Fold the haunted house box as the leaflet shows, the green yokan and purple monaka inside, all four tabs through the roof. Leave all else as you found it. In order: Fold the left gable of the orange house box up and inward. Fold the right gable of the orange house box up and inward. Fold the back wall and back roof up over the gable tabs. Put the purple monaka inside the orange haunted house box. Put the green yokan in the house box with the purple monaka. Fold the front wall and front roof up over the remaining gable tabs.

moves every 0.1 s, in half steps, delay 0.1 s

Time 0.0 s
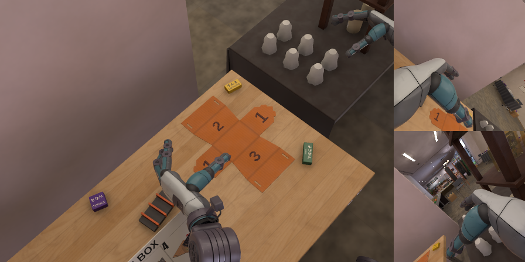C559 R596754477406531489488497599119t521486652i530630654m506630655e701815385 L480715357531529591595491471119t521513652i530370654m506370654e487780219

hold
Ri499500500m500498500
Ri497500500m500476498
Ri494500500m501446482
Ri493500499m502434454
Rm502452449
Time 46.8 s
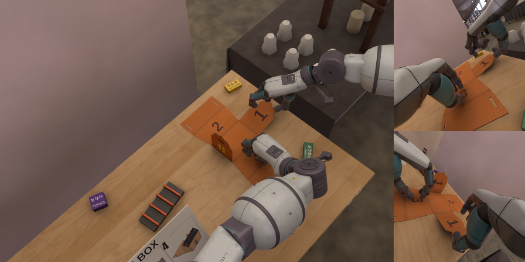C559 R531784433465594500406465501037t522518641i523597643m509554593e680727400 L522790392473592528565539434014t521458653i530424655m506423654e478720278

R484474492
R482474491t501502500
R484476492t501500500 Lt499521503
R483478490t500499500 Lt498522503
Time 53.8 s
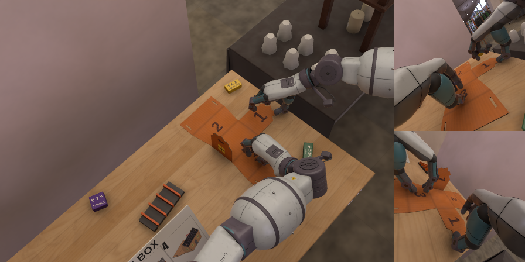C559 R532792434465594499406465498037t523518642i523597643m509554593e679728401 L522790393473592528565539434015t521459653i530424655m506423654e478720278

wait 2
R493504503
R491502504
R491494504
R492486502t499502500
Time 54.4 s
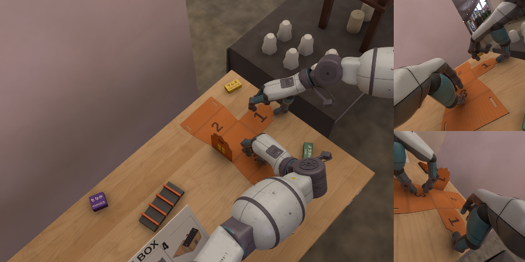C559 R531791434465594499406465499038t523517642i523597643m509554593e678729401 L522790393473592528565539434015t521459653i530424655m506423654e478720278

R491480499
R491476499t499503499 Lt500522503
R489474498
R488472497t500504499
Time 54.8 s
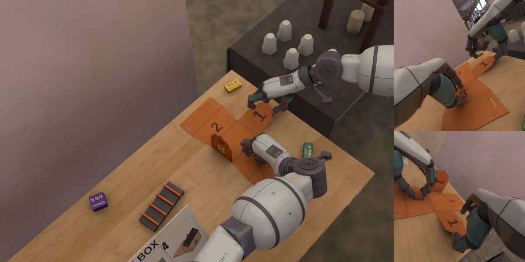C559 R530786434465594499406465498038t522517642i523597643m509554593e678728401 L521790393473592528565539434015t521459653i530424655m506423654e478720278

R485472494
R484474492
R482476491t501503499 Lt500523503
R480476490
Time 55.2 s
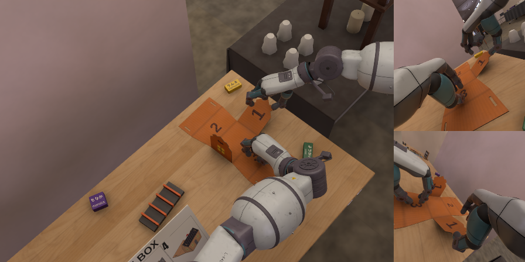C559 R528780432466594499406466498037t522518642i523597643m509554593e678728401 L521790393473592528565539434015t521459652i530424655m506423654e478720278

R478478487
R478482487t501503499 L500524500
R476486486
R477488488 L500526500t501523503
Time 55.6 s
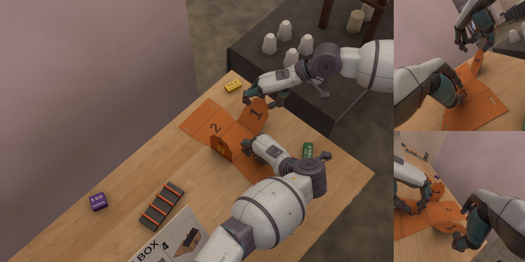C559 R525774429466594499406466499036t523519642i523597643m509554593e676728402 L521790393473592528565539434015t521459652i530424655m506423654e478720278

R484496492
R489502498
Rt500502500
Rt500501500
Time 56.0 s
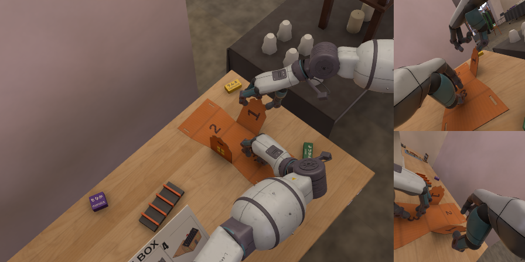C559 R524773428466594499406466498036t523520641i523597643m509554593e675729402 L521790392473592528565539435015t522459652i530424655m506423654e478720278

R496508502
R503504502
R515502502 Lt501524504
R524506507
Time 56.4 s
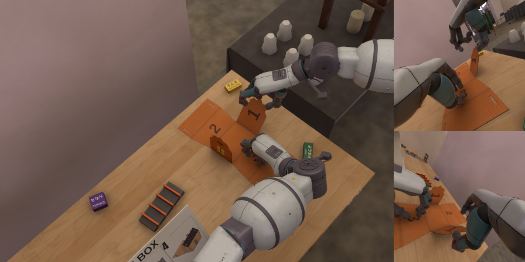C559 R524773428465594499406465498036t523520641i523597643m509554593e677728402 L521790392473592528565539434015t522459652i530424655m506423654e478720278

R528512512
R525524517t500499500
R523532521
R515540518
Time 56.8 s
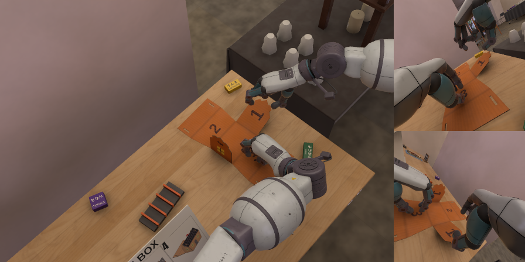C559 R530775430465594499406465498035t523520641i523597643m509554593e680726400 L521790392473592528565539435015t522459653i530424655m506423654e478720278

R511544516
R508546514 Lt500524503
R508544514
R506542510 L501526503
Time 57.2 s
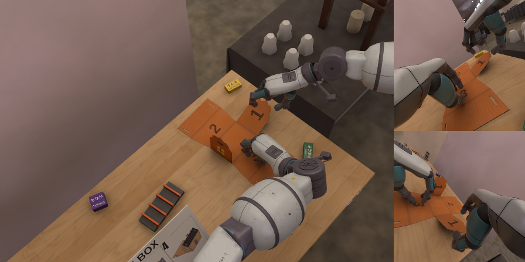C559 R532784432465594499406465498036t523519641i523597643m509554593e681726400 L521790392473592528565539434015t522459653i530424655m506423654e478720278

R504538509
R502524508
hold
hold
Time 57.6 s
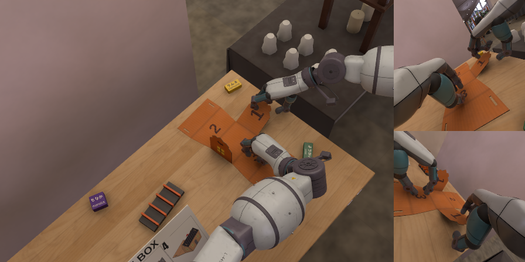C559 R533789434465594499406465498036t523519641i523597643m509554593e680727400 L521790393473592528565539434015t521459653i530424655m506423654e478720278

R499504502 L500524500
hold
Lt500523503
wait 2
R484502504499494502500
R469500505499490502500
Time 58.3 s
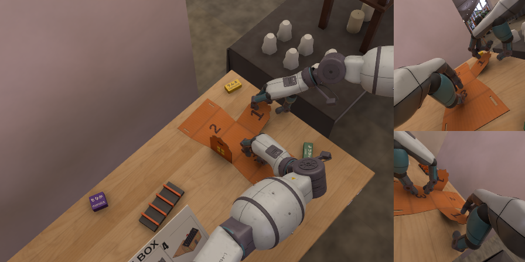C559 R532789434465594499407465497036t523519641i523597643m509554593e679728400 L521790392473592528565539434016t522460653i530424655m506423654e478720278

R463504504500490500500
R468504502 L502526501
R472496497 Lt500522503
R474482494
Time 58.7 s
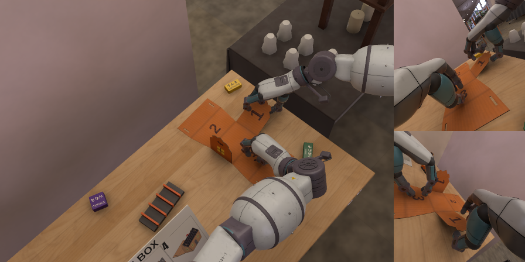C559 R526789433465594497407465493036t523519641i523597643m509554593e674731403 L521790393473592528565539434015t521459653i530424655m506423654e478720278

R475472492 L500524500
R475464487t499498503i499502502
R474460482497498501500t499497505i499503505
R471454478493496503500t499498502i499501502
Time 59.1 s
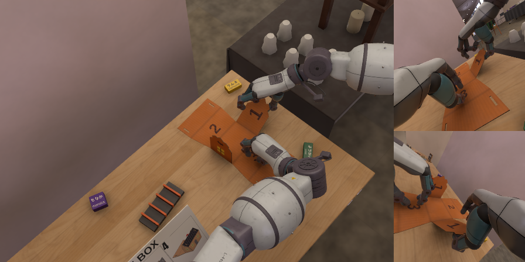C559 R521781430465593497407464493040t522517644i522600646m509554593e671732404 L521790392473592528565539434015t522460653i530424655m506423654e478720278

R469452477490494506500t499496506i499503506e481500508
R469454474490492506500t500498504i500501502e479500508
R467456473487490506500t500498506i500504507e479502508
R463464469485490505500t500502503i500500501
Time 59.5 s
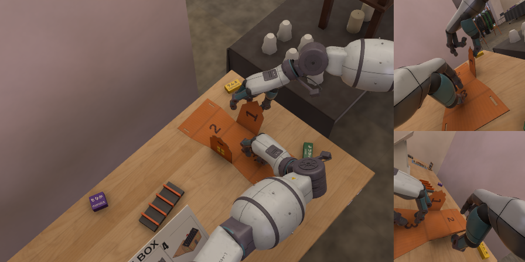C559 R515771424462592488409460491045t521513650i521603651m509554593e667732405 L521790392473592528565539434015t522459653i530424655m506423654e478720278

R458472465485490505500t501502503i500503504
R454482461485490505500t499504501i500500501 Lt500522502
R452492460484490507500t501499501i500504502
R452502460484490507500t503499500i500501500
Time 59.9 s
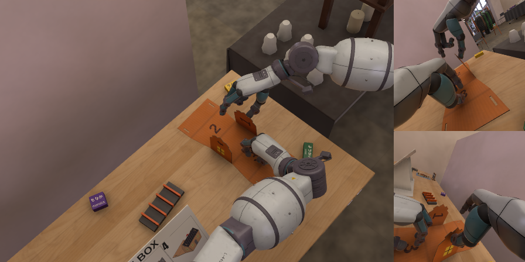C559 R506766415459588476411456488044t521515653i521605655m509554593e659736408 L521790392473592528565539434016t522460652i530424655m506423654e478720278

R452514460485492505500t503494500i500504500 Lt500521503
R454522461484496504500t502490500i500506500 L502524501
R456532464483500506500t500487500i500508500e469522505
R460544469483502506500t499489500
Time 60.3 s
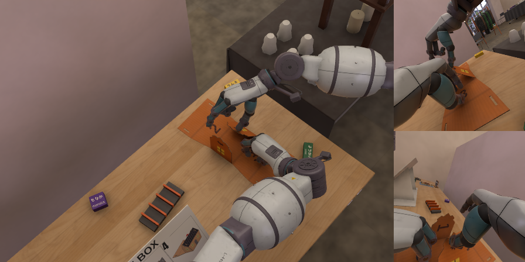C559 R497769406458583465413452490058t524505653i521612655m509554593e652741409 L521790392473592528565539434016t522460652i530424655m506423654e478720278

R465552477484504504500t499492500
R472556481485504505500 Lt500520504
R485540491491502504500t499500500
hold
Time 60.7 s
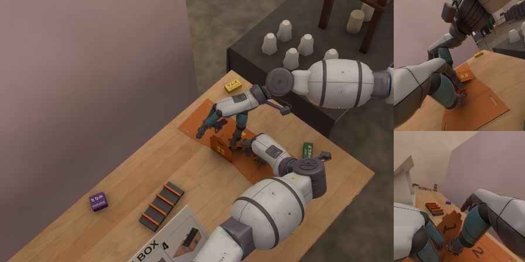C559 R491779401455578458414449497067t522497653i521614655m509554593e648747409 L521790392473592528565539434015t521459652i530424655m506423654e478720278

Rt499503500
R499502502t499503500
hold
hold
R498504503498500499500
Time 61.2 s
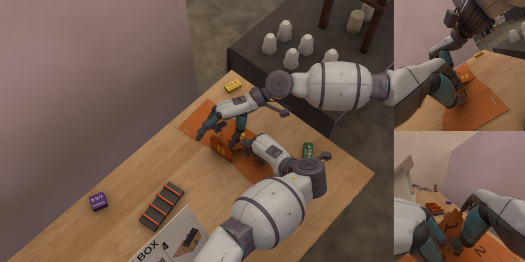C559 R491779401454578458414448497063t521501653i521614655m509554593e648747409 L521790392473592528565539434015t521459652i530424655m506423654e478720278

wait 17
Lt500520504
hold
hold
hold
Lt500521503
hold
Lt499522503
hold
hold
hold
Lt499522502
R499502502
R503488507504500498500 Lt499523502
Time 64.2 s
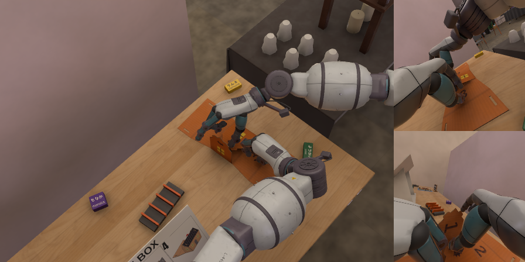C559 R491779401455578457414449497063t521501653i521614655m509554593e648747409 L521790392473592528565539434015t521459653i530424655m506423654e478720278

R511472513508498498500
R523456523514498497500
R533454531515498495500t500503500i500498500
R539458540517500494500t500504500
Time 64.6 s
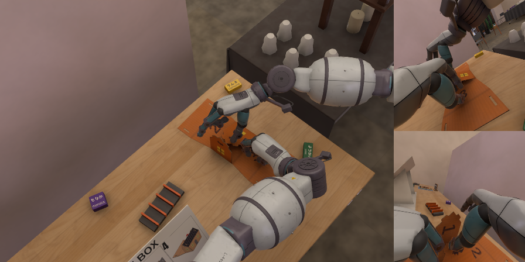C559 R494772404456582462413451493063t521501653i521614655m509554593e651742409 L521790393473592528565539434015t521459652i530424655m506423654e478720278

R545470546517500494500t501511501i501490501m500500497e535466495
R550482549517504494500t500503500i500498500m500500499e542468492
R552494550516508493500t500504500i500496500m500500501e546472490
R548506548516508493500t500502500i500498500m500500502e544476489
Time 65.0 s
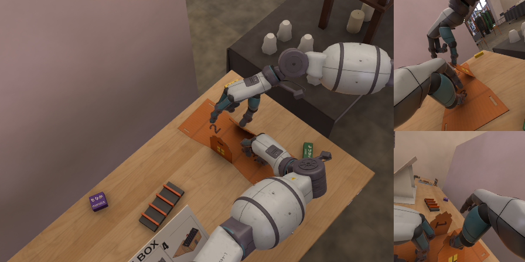C559 R504766414459587474411455489053t522508653i522609655m509554592e659736408 L521790393473592528565539434016t521460652i530424655m506423654e478720278

R542512543513508494500t500501500i500501500m500500501
R526512530509506496500t500509500i500493500m500500498 Lt500522504
Rt500501500i500500499m500500499
Rt500502500i500499500
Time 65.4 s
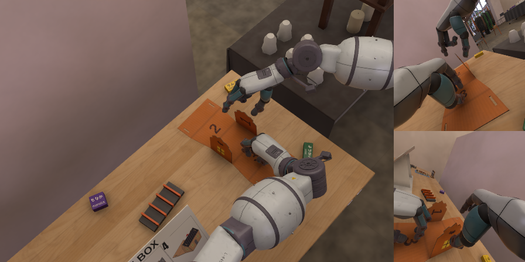C559 R512768421461590483410459490046t522513653i521605655m509554592e664733406 L521790393473592528565539434015t521459653i530424655m506423654e478720278

Rt500497500m500500501 Lt500522503
hold
hold
R490512513500488507500t500500499
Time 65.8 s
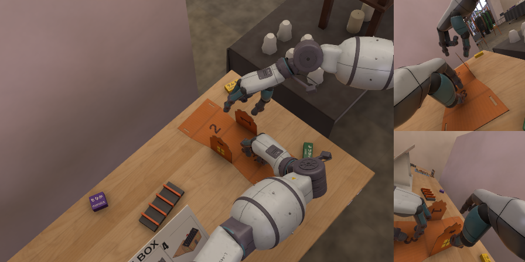C559 R512768421461590483409459490049t522511653i521606655m509554593e664733406 L521790393473592528565539434015t521459653i530424655m506423654e478720278

R480522521503474514500t500505494i500496496
R475530527505468519500t501506492i501493491
R475528527505468519500t500504493i500496494
R477526523504466516500t500501496i501497493
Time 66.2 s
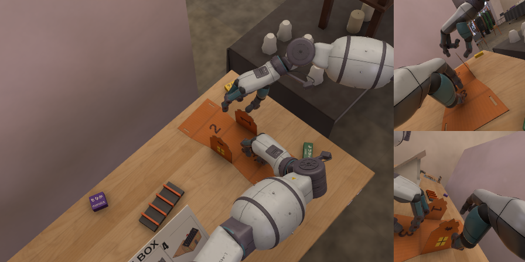C559 R507772425454586478419449471039t522517646i522599648m509554593e656740408 L521790393473592528565539434015t521459653i530424655m506423654e478720278

R475524518503464514500t500502498i500499500e427536513
R474524512500464507500t501507497i501494499m500500498
R474522508501464503500t500501499i500499500m500500501
R472520500500466500500t500504499i500496498m500500499
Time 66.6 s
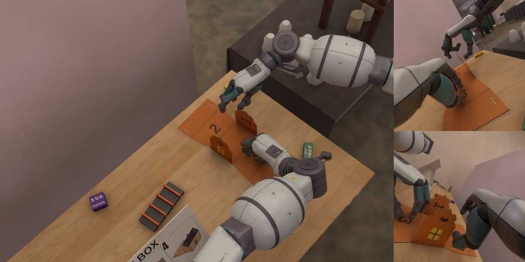C559 R503776427455583467433445451033t523522643i523595646m509554592e641747410 L521790393473592528565539434015t521459653i530424655m506423654e478720278

R470518491501472498500t500506499i501493498m500500496
R470514484499484497500t500509498i501491498
R476506478i501494499m500500496
R491494476t500492500i499508499m500500504
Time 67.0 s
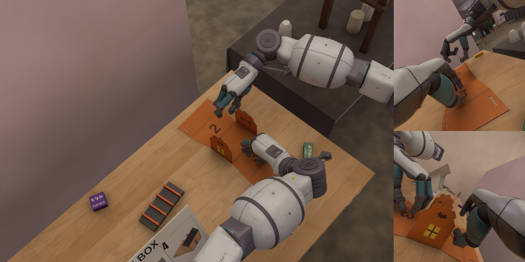C559 R498778423460583461440445443022t523529641i524587644m509555588e629750410 L521790393473592528565539434015t521459653i530424655m506423654e478720278

R509484477 Lt499522502
R518474481500500500500
R521472480t501496500e531480502
R524472479t501497500i500501500
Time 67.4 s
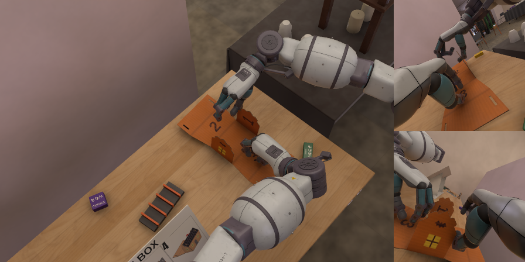C559 R500772418460584462440445442035t521520642i523597643m509555593e635748410 L521790393473592528565539434016t521460652i530424655m506423654e478720278

R527474479t501497500
R529478478
R529480475t502499500 Lt499522504
R530482474 Lt500521504
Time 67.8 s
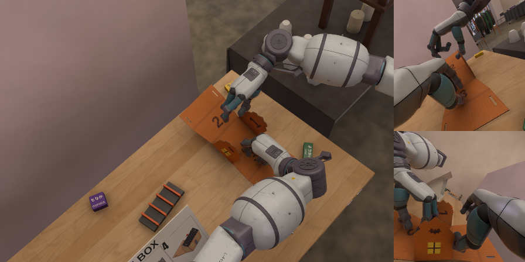C559 R506767413460584462440445442038t521518642i523597643m509555593e643745410 L521790393473592528565539434016t521460652i530424655m506423654e478720278

R529486475
R520492486t502500500 L500526500
hold
hold
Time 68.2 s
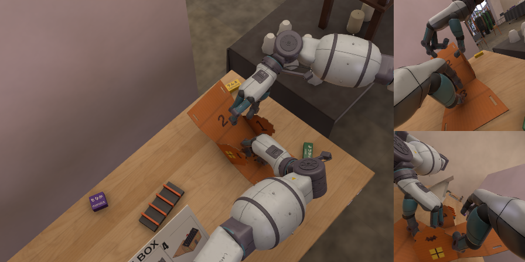C559 R511764410460584462440445442038t522518642i523597643m509555593e649743409 L521790392473592528565539434015t521459653i530424655m506423654e478720278

hold
hold
R496504502
R496506502500498500500
R496506502
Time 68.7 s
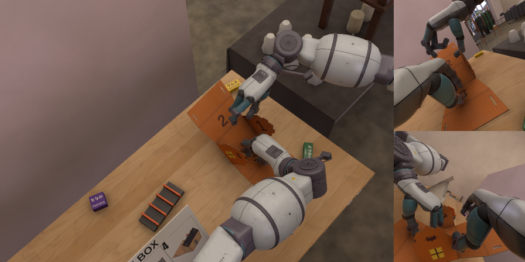C559 R510765410461584462440445442037t523518642i523597643m509555593e648743410 L521790392473592528565539434015t521459653i530424655m506423654e478720278

Rt501500501
hold
hold
Lt500522503
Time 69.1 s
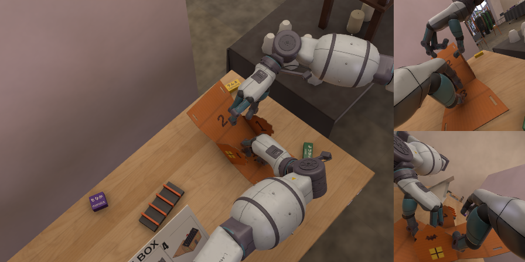C559 R510765410461584462440445441036t523519642i523597643m509555593e647743410 L521790392473592528565539434015t521459652i530424655m506423654e478720278

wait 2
R497506505t501499500
R485510514
R471518525e466504506
R463526531e457510505
R463530531t501499499 Lt500523504
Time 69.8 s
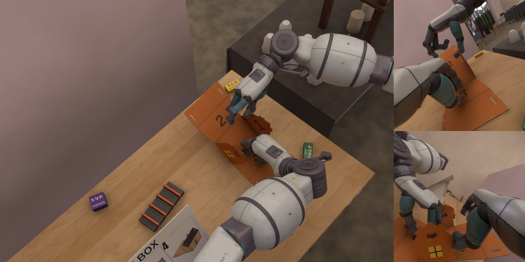C559 R506767413461584462440445441037t523519642i523597643m509555593e642744410 L521790392473592528565539434015t521459652i530424655m506423654e478720278

R467532532
R472532532
R485526533
R502520536t500500501
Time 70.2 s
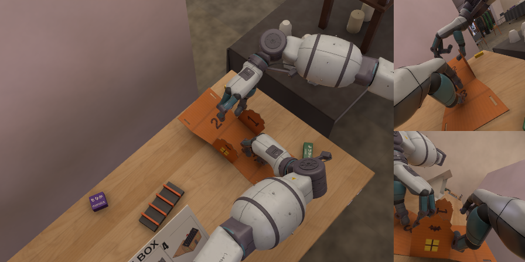C559 R501772418461583461440445442037t524518641i523597643m509555593e634748410 L521790392473592528565539434015t521459653i530424655m506423654e478720278

R518510536501506498500t499500501 Lt499523503
R531504530500510496500t498499503i499502503 L499526502
R539500509502520492500t498496507i499504507
R538502488503532490500t499494510i500503510e597458493 Lt499523502
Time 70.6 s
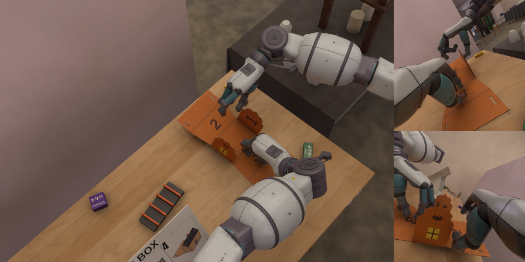C559 R505773424461584463437446444039t522517644i522599645m509555593e640747410 L521790393473592528565539434015t521459653i530424655m506423654e478720278

R537502473506538490500t497495508i500501507e610452487 L500526500
R539500470506538490500t498498504i499504504e604452483
R537500469504536489500t501499501
R536500470504536489500
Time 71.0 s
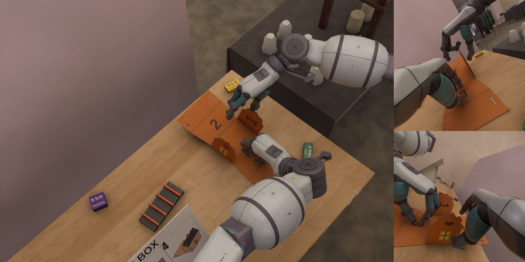C559 R513773420460589477420454461047t520512653i521604654m509555593e661737407 L521790393473592528565539434015t521459652i530424655m506423654e478720278

R536500470504538489500
R537502469504538489500t500499500i501500500
R536506468504536489500
R532508470503532490500m500499502
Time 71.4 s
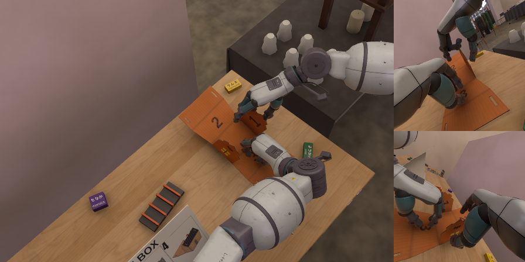C559 R521772414463592491409462482049t522511653i521606655m509555591e675729402 L521790392473592528565539435016t521460652i530424655m506423654e478720278

R518510481503522495500
Rm500499503 Lt499522503
L502526501
hold
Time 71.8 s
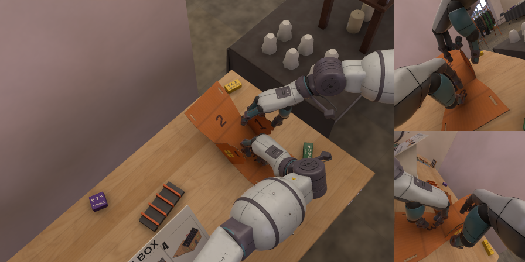C559 R524772411465594498407465494049t521511653i522606655m509554592e679726400 L521790392473592528565539435015t521459652i530424655m506423654e478720278

Lt499522504
Rm500499503 L499526502
hold
L499528502
L499528502
Rm499500502
R495512504 Lt499523503
R488500504m500501502
R479490504497500498500
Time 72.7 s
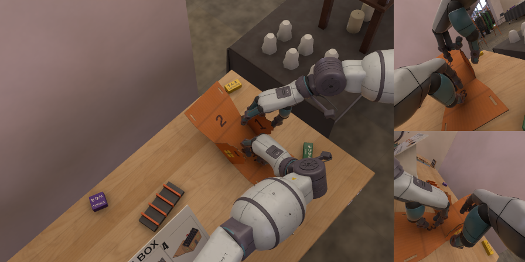C559 R524771411465594498407465493049t521511653i522606655m508554594e679727401 L522790392473592528565539434015t521459653i530424655m506423654e478720278

R478490501
R485494498m500500499 L499526502
R491500495 Lt499524503
R493502496 Lt499524502
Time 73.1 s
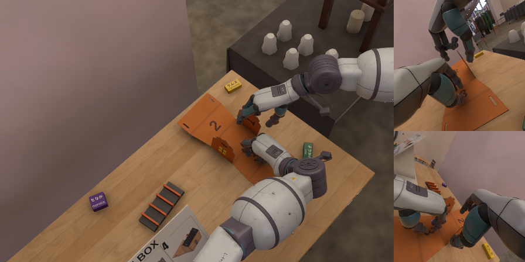C559 R521769410466594497406465494049t521511653i522606655m508554594e676728402 L521790393473592528565539434015t521459653i530424655m506423654e478720278

Rm500500499
hold
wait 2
Lt500522503
hold
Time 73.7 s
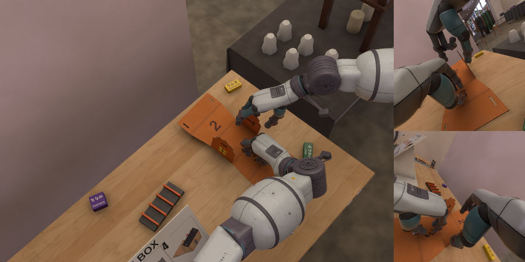C559 R521769409465594497406465494049t521511653i522606655m508554593e676728402 L521790393473592528565539434015t521459653i530424655m506423654e478720278

Lt500522504
hold
hold
hold
Lt500522503
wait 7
R520506498
R543508495
R555510493502500501500
R552508494
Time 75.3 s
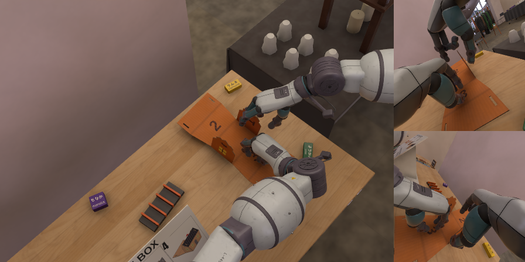C559 R526770408465594497406465494049t521511653i522606655m508554593e682724399 L521790393473592528565539434015t521459653i530424655m506423654e478720278

R549510496 L500524500t501522503
R541508501
R527506505 L500526500
R514504508
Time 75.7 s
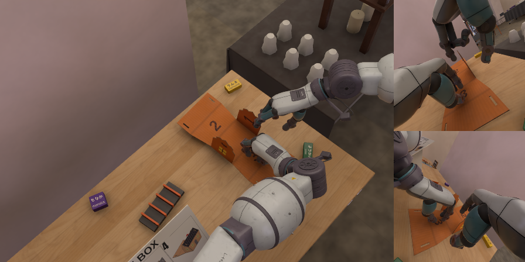C559 R536771407465594498407465493049t521511653i522606655m508554593e690719394 L521790392473592528565539434015t521459653i530424655m506423654e478720278

Lt500522503
hold
hold
hold
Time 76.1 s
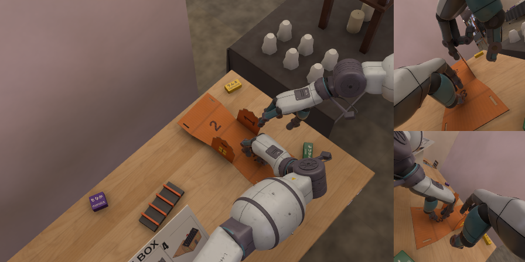C559 R537771408465594498407465493049t521511653i522606655m508554593e690719394 L521790392473592528565539434015t522459653i530424655m506423654e478720278

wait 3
R500502504
R501502505
R503504507 Lt499522503
R501504505
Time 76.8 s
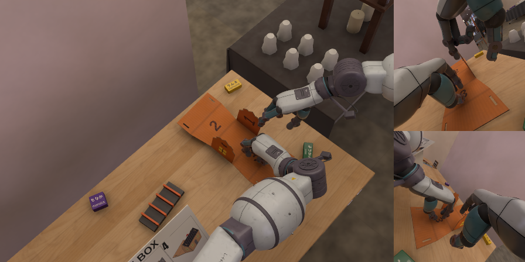C559 R537771409465594498407465493049t521511653i522606655m508554593e691719393 L521790392473592528565539434015t522459653i530424655m506423654e478720278

hold
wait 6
R501504505
hold
R501502505 Lt499523503
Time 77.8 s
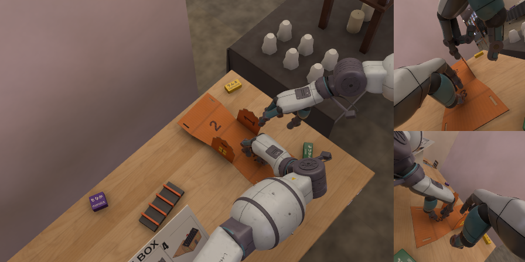C559 R538771409465594498407465493049t521511653i522606655m508554593e691719393 L521790392473592528565539434015t521459653i530424655m506423654e478720278

hold
hold
R498504503
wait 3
R510490518496500500500
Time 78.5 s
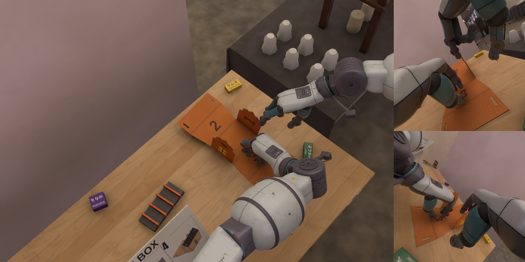C559 R538771409465594497407465493049t521511653i522606655m508554593e691719393 L521790392473592528565539434015t521459653i530424655m506423654e478720278

R518482536488502500500
R503492550477506496500
R480512553467508492500
R462522552463508492500 Lt498523503
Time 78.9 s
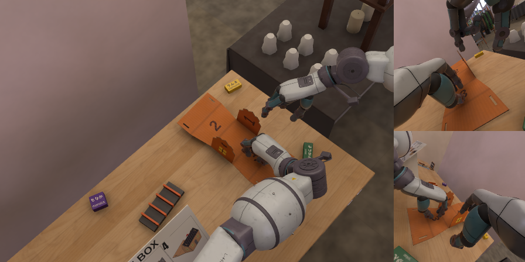C559 R538770418468593482405468503049t521511653i522606655m508554593e688721395 L521790392473592528565539435015t521459653i530424655m506423654e478721278

R462524552463510492500
R463524550463510492500
R463524550465510493500
R462524552465510493500
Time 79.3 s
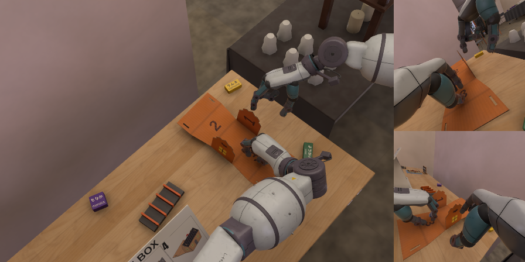C559 R531773426471588463404475515049t521511653i522606655m508554593e676728402 L521790392473592528565539435015t521459653i530424655m506423654e478720278

R462524552465510493500e435532527
R462524552463510492500e435528524 Lt499523503
R463524550463510492500
R463528550465510493500
